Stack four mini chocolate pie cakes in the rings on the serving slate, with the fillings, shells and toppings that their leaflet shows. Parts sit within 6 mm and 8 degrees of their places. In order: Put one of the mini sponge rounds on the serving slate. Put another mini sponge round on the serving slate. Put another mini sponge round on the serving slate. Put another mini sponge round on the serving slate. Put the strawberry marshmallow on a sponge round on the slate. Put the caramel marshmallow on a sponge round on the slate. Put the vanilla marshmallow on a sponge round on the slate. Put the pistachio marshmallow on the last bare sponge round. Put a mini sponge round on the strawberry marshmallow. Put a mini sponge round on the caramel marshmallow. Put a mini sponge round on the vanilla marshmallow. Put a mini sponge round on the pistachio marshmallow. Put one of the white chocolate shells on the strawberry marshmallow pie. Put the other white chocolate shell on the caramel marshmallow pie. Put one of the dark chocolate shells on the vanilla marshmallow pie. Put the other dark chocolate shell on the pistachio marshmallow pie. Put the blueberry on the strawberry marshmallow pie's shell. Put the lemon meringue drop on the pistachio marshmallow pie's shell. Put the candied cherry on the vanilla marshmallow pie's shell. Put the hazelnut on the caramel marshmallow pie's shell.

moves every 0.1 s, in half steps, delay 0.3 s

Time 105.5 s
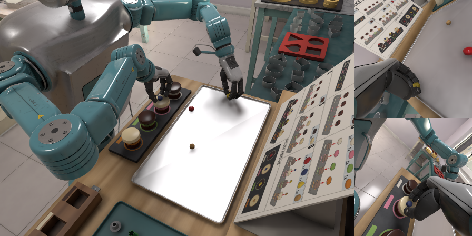C544 R475631418500600500560500580027t515526624i521568626m504568625e442585328 L535644432500600500449500586011t515467624i521441626m504441625e512604524

R505488462e469492474 L472464487500532500500e508482492
R505490452500498500500 L460462480500536500500e510488486
R507492444500496500500 L448466475500538500500t501496499i500504499e511492480
R508496440500496500500 L441472471500540500500
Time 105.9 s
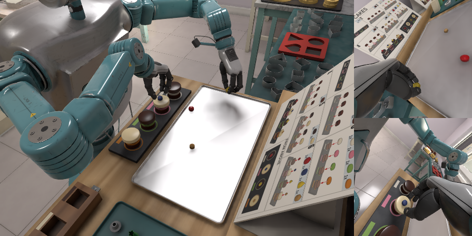C544 R475627414500600500561500579027t515526624i521568626m504568625e438584324 L532637430500600500459500591011t515468624i521441626m504441625e513601523

R506498440500496500500 L439474471500542502500
R506498440500496500500 L437480470500540502500i499504499
R508498440498496500500 L438484469500540500500
R508500440498496500500 L438486469500540500500
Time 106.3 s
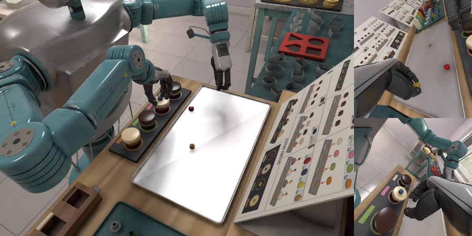C544 R476626402500600501559499581027t515526624i521568626m504568625e428585317 L521630425501600500486500599012t515468624i522441626m504442625e516599519

R506502440500496502500 L437488470502540500500
R507502438500496502500 L435490470501540502500
R508504440500496500500 L434494468500540502500
R508506442500496500500 L436494468500540500500
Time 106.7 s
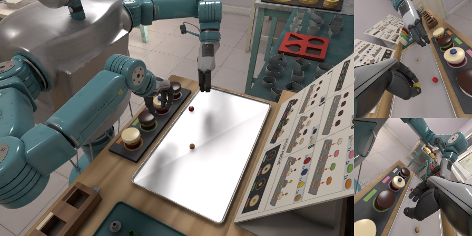C544 R477625390501600500557500582027t515526624i521568626m504568625e420588313 L508627419501600500515500599012t515468624i521441626m504442625e519599510

R508506440 L436496468500540500500e512498443
R506508440498496500500 L435498470500540500500
R506510440e473502492 L435500470500540502500
R508512442500496500500 L435500470500540502500
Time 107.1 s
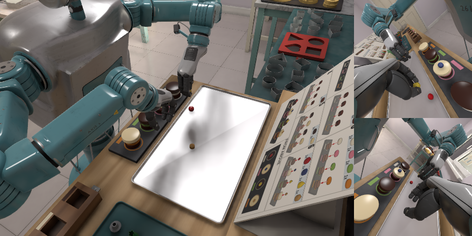C544 R479626377500600501554500584027t515526624i521568626m504568625e413590310 L495625413501600500543500590012t515468624i521441626m504442625e522600498

R508512442500496500500 L436500468500540500500
R508516442500496500500 L436502468500540500500
R505518444 L435504470500540500500
R505518452500496500500 L444506474500536502500
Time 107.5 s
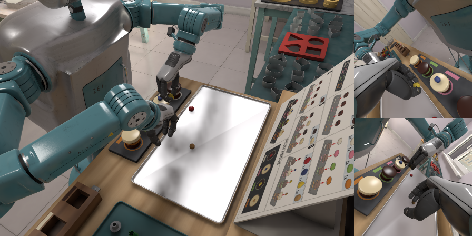C544 R480628365500600500552499586027t515526624i521568626m504568625e408592309 L481625407500600500567500574012t515468624i521441626m504442625e522601484

R505518464 L456506479500530500500
R504514476 L470504487500522500500
R501508486 L481502491500512500500
R501504494
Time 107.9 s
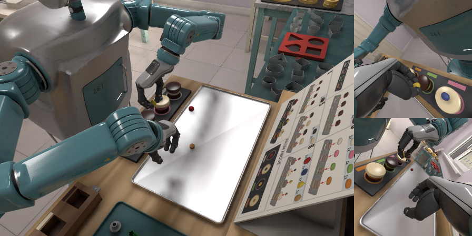C544 R481632354500600501549499587027t515526624i521568626m504568625e405594308 L469626401500600500584500554012t515468624i521441626m504442625e520602470

R500502498 L499502498500502500500
hold
hold
hold
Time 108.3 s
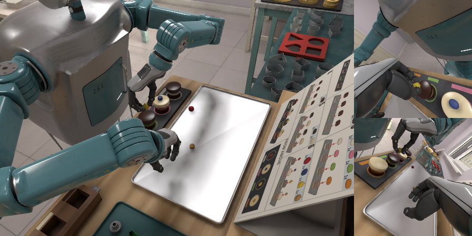C544 R481634351500600501549499587027t515526624i521568626m504568625e405595308 L465627400500600500588500547012t515468624i521441626m504442625e519602467

L500518500
L498536500
L498538500
L500526500
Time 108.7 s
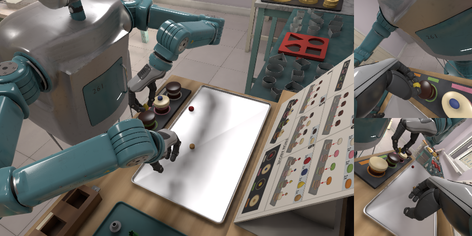C544 R481634351500600501549499587027t515526624i521568626m504568625e405595308 L465627399500600500589500546012t515468624i521441626m504442625e519603467

L500514502
Le501496504
hold
hold
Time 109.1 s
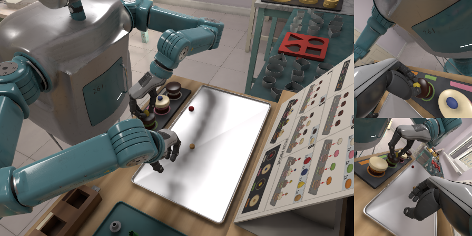C544 R481634351500600501549499587027t515526624i521568626m504568625e405595308 L465634399500600500589500546012t515468624i521441626m504442625e518606468

hold
L500498498t501498500i500502499
Lt501500500i500501500
L500498500500498500500t500501500i500499500m500499500
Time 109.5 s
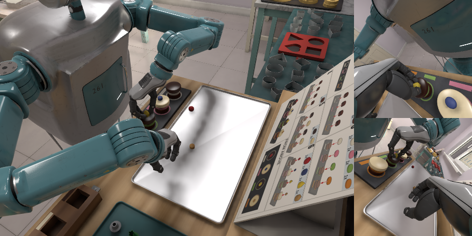C544 R481634351500600501549499587027t515526624i521568626m504568625e405595308 L465634400500600500589500546012t515468624i521441626m504442625e519606469

Lt500502500i500498500m500498500
Lt500502500i500497500m500497500
Lt500503500i500497500m500496500
Lt500505500i500492500m500493501
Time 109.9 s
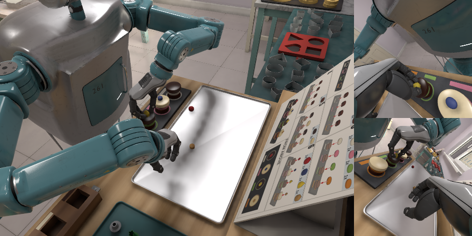C544 R481634351500600501549499587027t515526624i521568626m504568625e405595308 L465634399500600500588500547014t515469624i521439626m504441625e519605469

L500496500500498500500t500504500m500493501
L500476500i500496500
R501500502 L502456500m500498500
R506504508 L511456507500498500500
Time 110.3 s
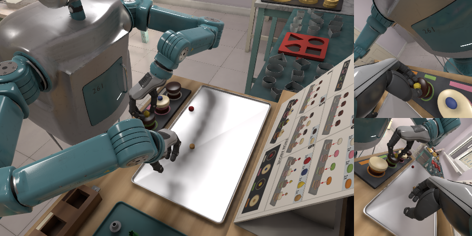C544 R481634351500600501549499587027t515526624i521568626m504568625e405595308 L465633399500600500588500547026t515474624i521432626m504434625e519605469

R512508517498498500500 L525470514500494500500
R522510530 L546484523500486500500
R529510540 L564492532500480500500
R535510550e550498516 L580502542500476500500
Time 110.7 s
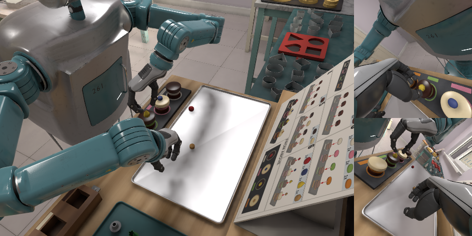C544 R483634353500600500549500587027t515526624i521568626m504568625e407595309 L467626401500600500587500550028t515475624i521432626m504432625e520601470

R539510559e555498519 L591516549500474500500
R543508562500498500500e558500522 L593532549500472500500
R543512560e557504526 L588546546500472500500
R537512550e550504524 L570552535500476500500
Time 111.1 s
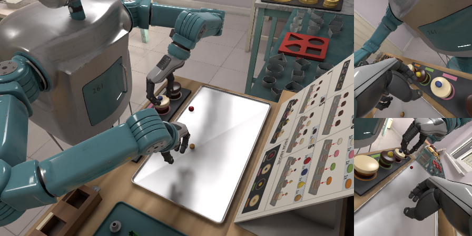C544 R490636363500600500548500587027t515526624i521568626m504568625e416595311 L483626409500600500578500563028t515475624i521432626m504432625e522602486

R527510541e535504519 L549550526500480498500
R518508527e523504514 L529540515502486499500
R513506515e514502510 L515526508500490500500
R506504508 L505514503
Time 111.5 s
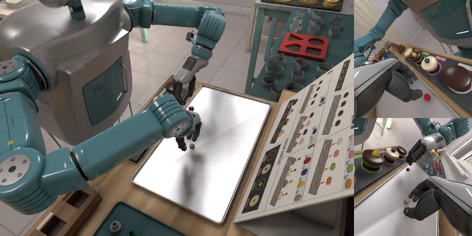C544 R497639374499600500548501588027t515526624i521568626m504568625e427596316 L498636416500600500565500576028t515475624i521432626m504432625e520607501

L502506500
hold
L500500500
hold
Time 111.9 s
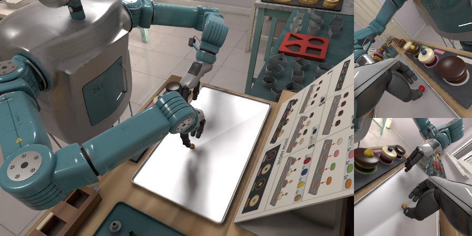C544 R499640376500600500548500588027t515526624i521568626m504568625e429596318 L500640417500600499562501579028t515475624i521432626m504432625e519608503

hold
R500522500 L500520500
R500540498 L500540500
R500540498 L502540500
R500526500 L500526500
R500514500 L500514500
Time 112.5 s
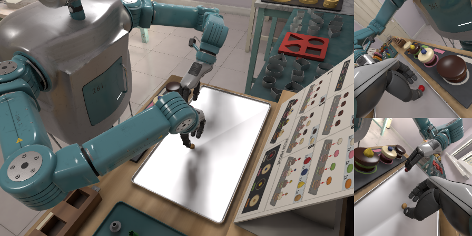C544 R499642376500600500548500588027t515526624i521568626m504568625e429598318 L500642417500600500562500579028t515475624i521432626m504432625e519610504

hold
R500504500500498500500 Li500500499
hold
R500504498500500500500
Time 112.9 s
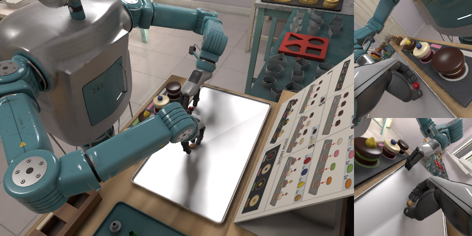C544 R499647376500600500548500588027t515526624i521568626m504568625e429600318 L500647417500600499562501579028t515475624i521432626m504432625e518612504

Rt500505500i500494500m500494500 Lt500494500i500506500m500506500
R500502498t500510500i500489500m500489500 L500500500t500489500i500510500m500511500
Rt500502500i500497499m500499500 Lt500496500i500503501m500502500
R500502500500498500500t501506499i499495498m500498499 Lt500494498i500502499m500502499
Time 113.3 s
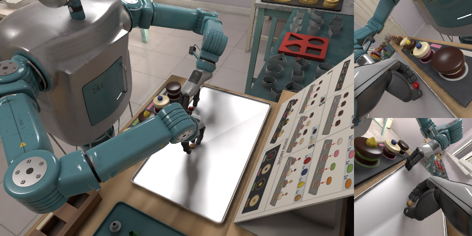C544 R499647376500600500547499588026t515527624i521567626m504567625e429600318 L500647417500600499562500579026t515474624i521433625m504433625e518612504

Rt501506499i499496499m500498499 L500502500500498500500t500493498i500503499m500502499
R500500500
hold
Rt500503499i500496499
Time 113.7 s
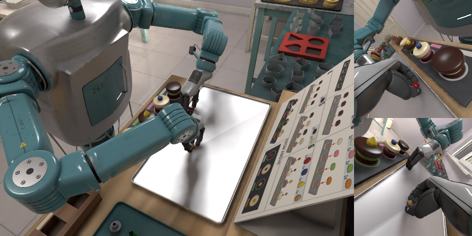C544 R499647376500600500547499588012t515534624i521560625m504562625e429600318 L500647417500600500562500579013t515466624i521438625m504439625e518612504

R500502500500498500500t500502499i500497499 L500500500
L500500500500498500500
R500492500 L500490500
R500474500 L500472500
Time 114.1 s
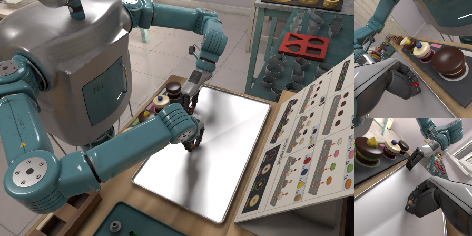C544 R499647376500600500546499589010t515534624i521560625m504559624e429600318 L500647417500600500561500579012t515466624i521439625m504439625e518612504

R498460500 L500462502t501495499i499504499e507476496
R494458501500502500500 L498468501500504500500
R483458502500504500500e490472491 L497470503m500503499
R468452503 L494462507
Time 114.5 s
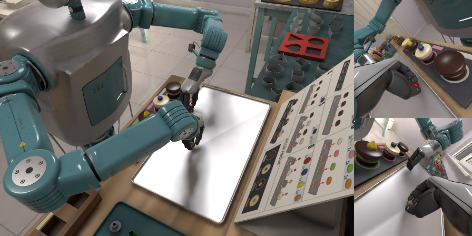C544 R499643376500600500546499589010t515534624i521559625m504559624e429599318 L500642417500600500561500580012t515466624i521439625m504439625e519609504

R450446504 L488454516
R428448507 L482450522
R414458508500500502500 L474452531
R404470508 L468460540
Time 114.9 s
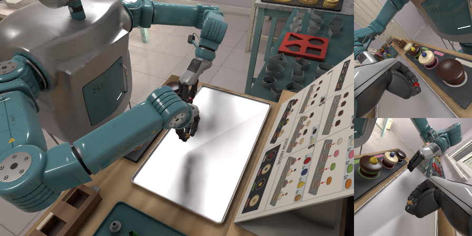C544 R493633376501600500547499588010t515534624i521559625m504559624e424593315 L499635419500600499562500579011t516465624i521439625m504440625e519606505

R399482509e430484475 L462472546
R399492511t501504499i500497499e427488478 L459484550
R407498511i500496499e432494484 L462494546
R422504508t501505499 L468502540
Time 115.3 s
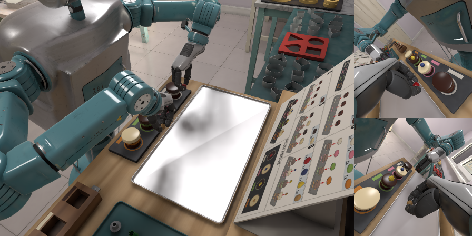C544 R474626378501600500547500588010t515534624i521559625m504559624e411589310 L493626427500600499562500579011t516465624i521439625m504440625e518602511

R443506507 L478506530
R464508504 L488506518
R481504502t501503499 L492504508t499494498
R492502500t501501500i500497499 L495504503
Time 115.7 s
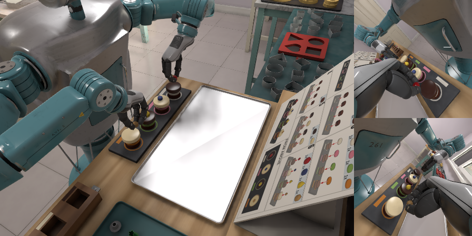C544 R457626380501600500547500588010t515534624i521559625m504559624e399589307 L486626435500600499562500579011t516465624i521439625m504440625e515601519

L500502502
R500502500
Rt501503499
hold
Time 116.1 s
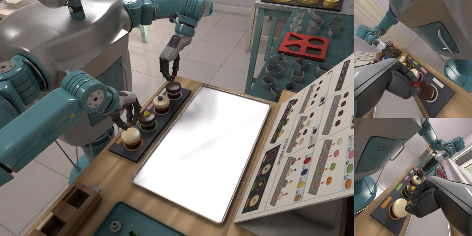C544 R455627380500600500547500588011t515533624i521559625m504559624e397589307 L485627437500600500562500579010t515465624i521439625m504440625e515601520

hold
R498518501 L500520500
R498536501 L500538502
R498538500 L501538502
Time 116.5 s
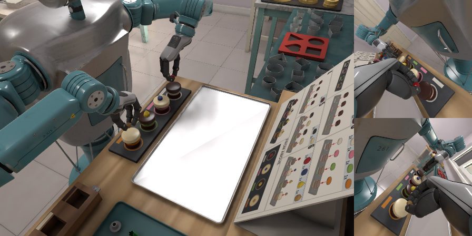C544 R455627380500600500547500588010t515534624i521559625m504559624e397589307 L485627437500600500562500579010t515465624i521439625m504440625e515601521

R500526500 L502526500
R500512500 L500512500
hold
hold
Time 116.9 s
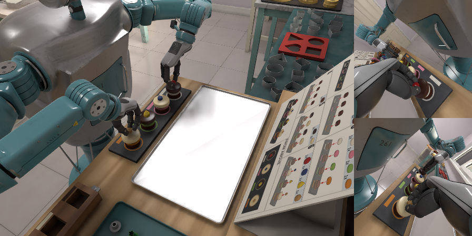C544 R454633380500600500547500588010t515534624i521559625m504559624e396592307 L485633437500600500562500579010t515465624i521439625m504440625e514604522

L500502500
hold
Rt500501500i500499500 L500500500t500497500i500502500m500501500
Rt500499500i500499500 L500498500t499500500i500500501m500501500
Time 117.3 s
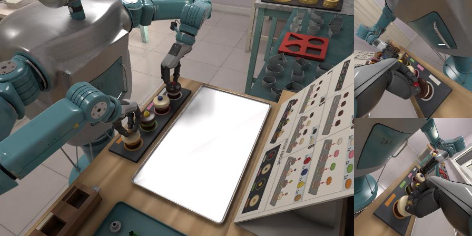C544 R454634381500600500547500588010t515534624i521559625m504559624e396592307 L485634437500600500562500579010t515465624i521440625m504440625e513604522

Ri500501500m500501500 Lt500501500i500499500m500499500
R500498500t500498500i500502500m500502500 Lt500502500i500498500m500498500
R500498500500498500500t500498500i500503500m500503500 Li500497499m500497499
Rt500497500i500503500m500504500 L500500500500498500500t500503500i500497500m500497500
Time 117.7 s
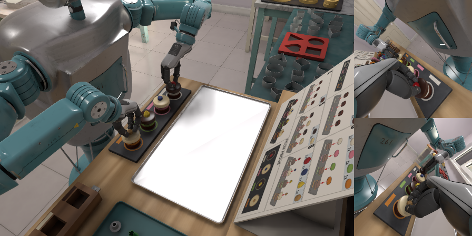C544 R454634381500600500547500588012t515532624i521560625m504559624e396592307 L485634437500600500562500579012t515467624i521439626m504440625e513604522

Rt500495500i500507500m500506500 Lt500506500i500494500m500494500
Rt500495500m500506501 Li500496500
R500490500500498500500 L500490500t501505500i500497500
R500470500 L500470500
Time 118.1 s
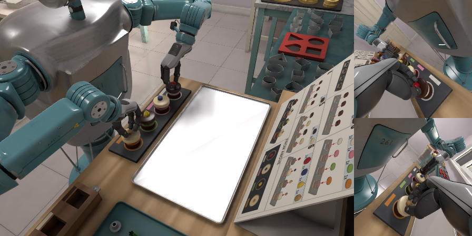C544 R454634381500600500547500589020t515529624i521564625m504564624e396592307 L485634437500600500561500579020t514470624i521435625m504436625e513604522

R500460500 L500460500e508476492
R500466500 L500466500
R500480500e500486500 L500480500
R500490500 L500490500
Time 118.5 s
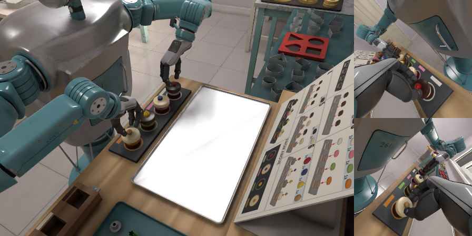C544 R454629381500600500546500589027t515526624i521568625m504568625e397591307 L485629437500600500561500579027t515474624i521432625m504432625e514601521

hold
hold
hold
hold
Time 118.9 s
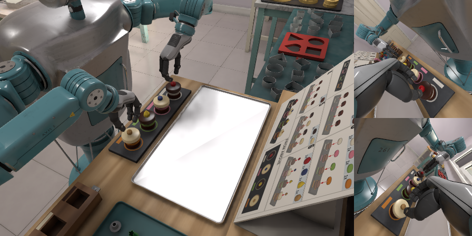C544 R454626381500600500546500589027t515526624i521568625m504568625e397589307 L485626437500600500561500579027t515475624i521432625m504432625e515599521

R503486497500504500500t500497501i500503500m500503500 L502486500500496500500t500503500i500497500m501497500
R506468493500510500500t500491501i500508500m500509500 L508470500500492500500t500508500i500491500m501491500
R510450484500516500500t500486500i500513500m500514500 L518452500500486500500t500513500i500487500m500486500
R515440473500520500500t500483500i500516500m500517500 L531440501502482500500t500517500i500484500m500483500
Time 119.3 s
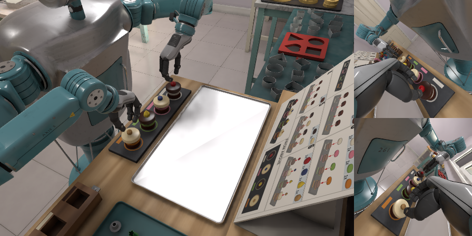C544 R455625380500600500547500589028t515525624i521569625m504569625e397588307 L485625437500600500560500580029t515475624i521431625m504432625e515599521

R526436453500522500500t500485500i500514500m500514500 L552436504502478499500t500515500i500486500m500486500
R536440435500524500500 L571438505500478500500
R545452422500524500500 L587450505500476500500
R549464415500524500500 L596464504500476500500
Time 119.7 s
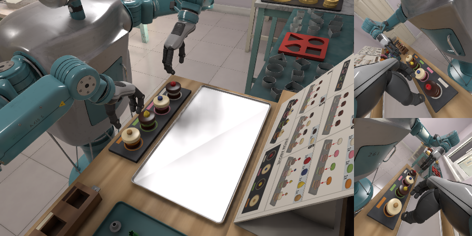C544 R458613374500600500558500581064t515508625i521586626m504587626e395584307 L492614437500600500550500586063t515492624i521414626m504414625e515594521

R552478412500524500500e496490501 L599478505500478498500
R550490411498524500500e498496500 L599490507500478498500
R543500422498522500500e502500500 L587500506500480498500e500496500
R535506439498520500500 L571504505500482498500
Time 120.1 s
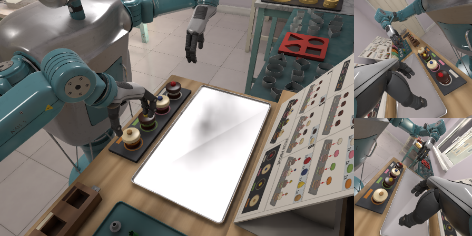C544 R468605357500600501571499570072t515503625i521590626m504590625e393583307 L511605438500600500535500594071t515496624i521410626m504410625e515592521

R524504459498514500500 L547504503500488498500
R514506477498508500500 L528508503500492500500
R507506487 L515506499
hold
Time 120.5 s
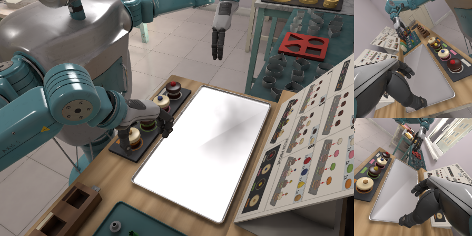C544 R475605344500600500580500560072t515503625i521590626m504590625e394583307 L526605439500600500523500597071t515497624i521410626m504410625e515591521

R500500500
L500500500
hold
hold
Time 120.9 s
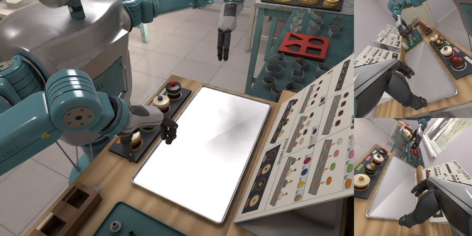C544 R476606342500600500581500559072t515503625i521590626m504590625e394583307 L528606439500600500522500598071t515497624i521410626m504410625e515592521

hold
hold
hold
hold
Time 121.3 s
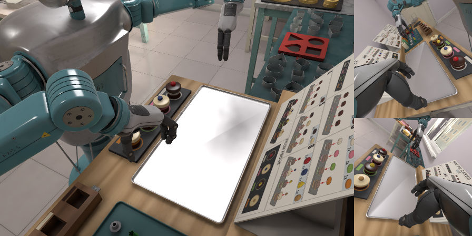C544 R476606342500600500581500559072t515503625i521590626m504590625e394583307 L528606439500600500522500598071t515497624i521410626m504410625e515592521

hold
hold
hold
hold
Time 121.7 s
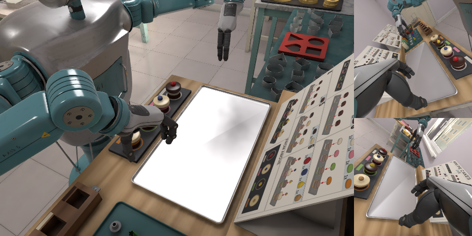C544 R476606342500600500581500559072t515503625i521590626m504590625e394583307 L528606439500600500522500598071t515497624i521410626m504410625e515592521

done
